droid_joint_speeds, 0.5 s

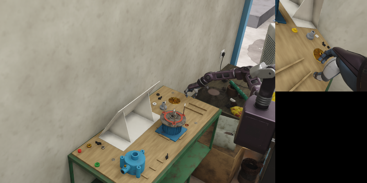R joints 92 71 -118 77 113 -28 -23, 528 -420 82, 3 1 -100, 96 27 3, 36, tips 12 15 104, 20 64 105, 5 63 105, -9 34 55, -18 33 50. Torso joints 740. Base. Camera -11 1298 1238, 41 -73 -54, -86 -52 5

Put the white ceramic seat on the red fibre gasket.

[0.01, 0.00, -0.01, 0.01, -0.02, 0.00, 0.02, 0.56, 0.000, 0.000, 0.000, 0.000, 0.000, 0.000, 0.000, 0.000, 0.000, 0.000, 0.000, 0.000, 0.000, 0.000, 0.000, 0.000, 0.054, -0.178, 0.546]
